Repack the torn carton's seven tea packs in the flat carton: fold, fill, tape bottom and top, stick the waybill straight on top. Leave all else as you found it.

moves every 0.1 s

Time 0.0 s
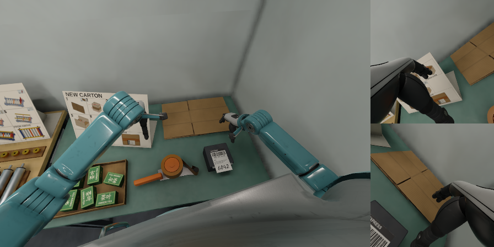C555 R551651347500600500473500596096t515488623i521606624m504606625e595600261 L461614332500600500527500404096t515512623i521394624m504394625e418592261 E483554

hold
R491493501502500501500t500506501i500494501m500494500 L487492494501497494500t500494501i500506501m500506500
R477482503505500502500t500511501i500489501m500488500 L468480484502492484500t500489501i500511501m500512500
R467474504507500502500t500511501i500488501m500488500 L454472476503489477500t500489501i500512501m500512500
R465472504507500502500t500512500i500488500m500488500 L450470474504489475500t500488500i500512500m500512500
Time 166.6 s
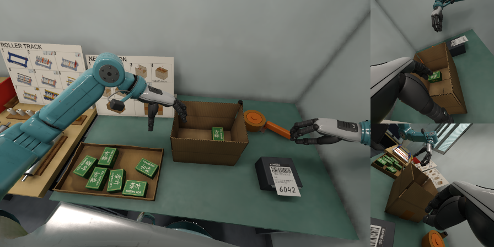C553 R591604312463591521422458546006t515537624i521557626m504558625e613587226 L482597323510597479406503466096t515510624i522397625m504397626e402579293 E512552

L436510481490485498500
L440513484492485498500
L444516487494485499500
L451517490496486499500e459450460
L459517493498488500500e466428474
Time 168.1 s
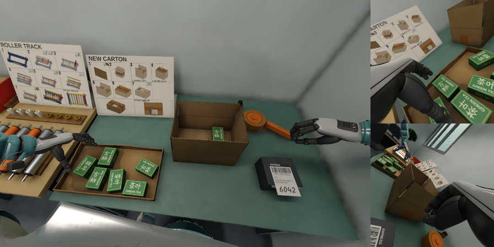C553 R591604312463591521422458546006t515537624i521557626m504558625e613587226 L405627311531594486457501410096t515510624i521397625m504396626e365529252 E512552

L473515495499491501500
L489507496
L498502498
L500500500500500500500
L500500500
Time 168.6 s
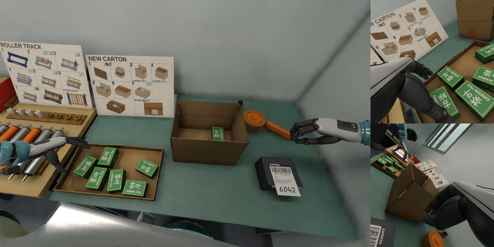C553 R591604312463591521422458546006t515537624i521557626m504558625e613587227 L398631310532594488465500406096t515510624i521397625m504396626e364532248 E512552

hold
hold
Le500504497
Le499507491
Le499509490
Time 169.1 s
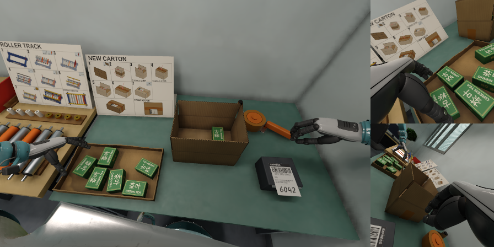C553 R591604312464591522422458546006t515537624i521557626m504558625e613587226 L398631310532594488465500406096t515510624i521397625m504396626e364534246 E512552

Le499509489
Le500512491
Le500511490
Le500512487
Le500514486
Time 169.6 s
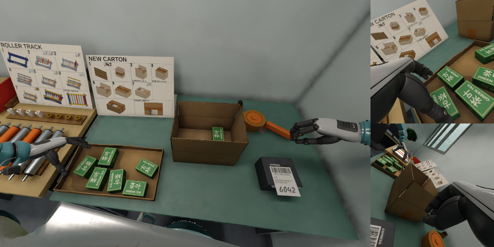C553 R591605312464591522422458546006t515537624i521557626m504558625e613587227 L398631310532594488465500406096t515510624i521397625m504396626e364540240 E512552

Le501515487
Re500503500 Le503517487
Le504520485
Le505522485
Le507526484
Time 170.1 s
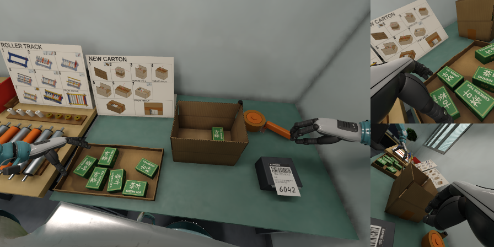C553 R591604312464591522422458546006t515537624i521557626m504558625e613587227 L398631310532594488465500406096t515510624i521397625m504396626e366550233 E512552

Le509529484
Le511531485
Le514534486
Le516535489
L500508500e515531494
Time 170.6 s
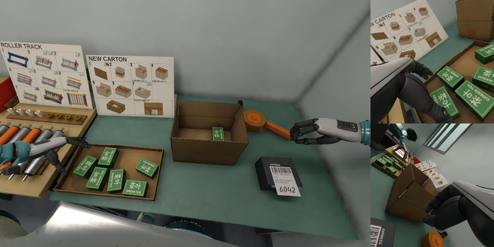C553 R591604312464591521422458546006t515537624i521557626m504558625e613587227 L398631310532594488465500406096t515510624i521397625m504396626e372567225 E512552

L500521500e510521500
L500528500500499500500e512523501
L499528499e523536499
L500526499e529541499
L501525500e527534502
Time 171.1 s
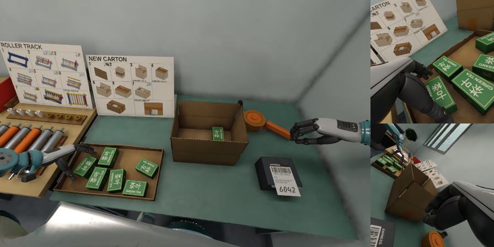C553 R591604312464591521422458546006t515537624i521557626m504558625e613587227 L398645310533594488466500406096t515510624i521397625m504396626e382584225 E512552

L500518500e518522503
L500508500
hold
Lt500498500i500501500
Lt500494501i500506501m500504500
Lt500494500i500506500
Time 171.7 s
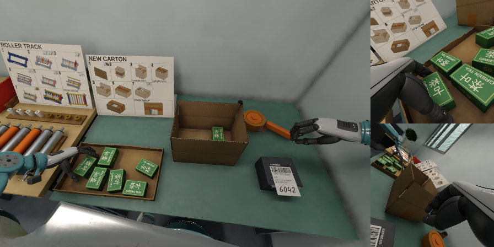C553 R591604312464591521422458546006t515537624i521557626m504558625e613587227 L398648310532594488466500406096t515508624i521398625m504396626e387589226 E512552

Lt500494500i500505500m500504500
Lt500496500i500503500m500504500
Lt500495500i500505500m500504500
Lt500494500m500504500
Li500504500m500505500
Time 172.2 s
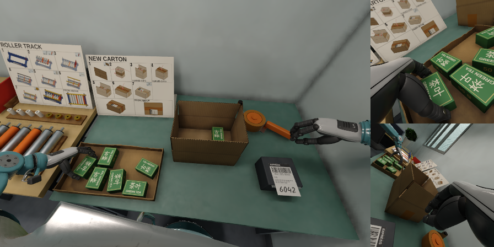C553 R591604312464591521422458546006t515537624i521557626m504558625e613587227 L398648310532594488466500406079t515499624i521407625m504404626e387589226 E512552

Lt499500500i500499500m500505500
Lt500501500m500505500
Lt500495501i500503501m500500499
Lt501487501i500507501m500501500
Lt501481500i499511500m500503500
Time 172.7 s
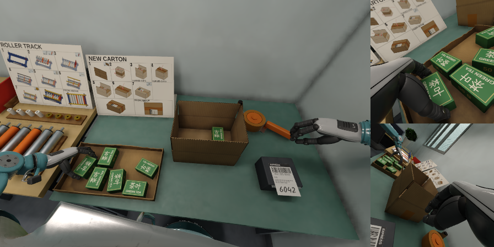C553 R591604312464591521422458546006t515537624i521557626m504558625e613587227 L398648309532594488466500406076t515498625i521407626m504406625e387589226 E512552

L500490500t501481500i499511500m500505500e493492498
L500475500t501483500m500506500e482478495
L500465500i500512501e477469495
L500463500e482473495
L500472501t500484500
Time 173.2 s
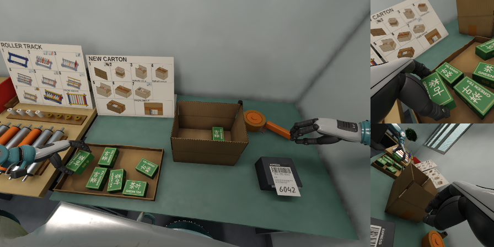C553 R591604312464591522422458546006t515537624i521557626m504558625e613587227 L398634310532594488466500406075t515496625i521407626m504407625e379579224 E512552

L501487501
L501497500
hold
hold
L515492502500505500500
L540480506500513500500
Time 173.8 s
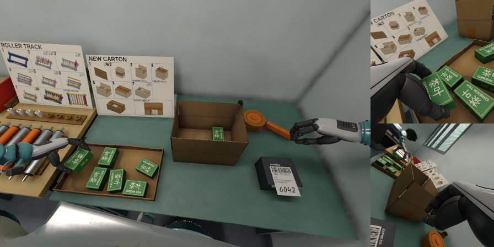C553 R591604312464591521422458546006t515537624i521557626m504558625e613587227 L400631310532594487463500407075t515497625i521408626m504407625e378577224 E512552

L547476507500515500500e491494518
L536482505500511500500
L525487503500508499500
L520489503500507499500e489484514
L520488504501506500500e476454523
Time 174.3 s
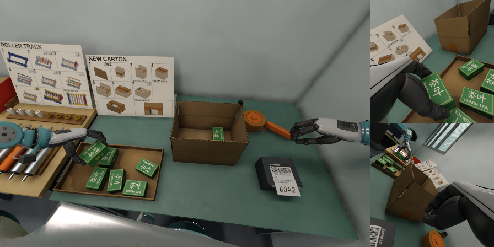C553 R591604312464591521422458546006t515537624i521557626m504558625e613587227 L417622312529594481446500416075t515497625i521408626m504407625e373572233 E512552

L525488504500507500500e476448530
L539482505500512499500e484451545
L552474508500516499500e491449559
L561470508500518500500e501450571
L563470509500519500500e514457572
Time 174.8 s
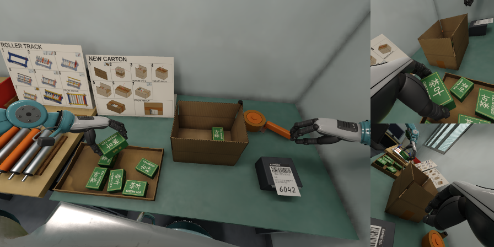C553 R591604312464591521422458546006t515537624i521557626m504558625e613587227 L437612314524594476430500429075t515497625i521408626m504407625e366544260 E512552

Re500500500 L564472509500519500500e523470569
L565474510500519499500e532481566
L567478509500519499500e541483565
L566482512501518499500e549484561
L566487513501517499500e555489555
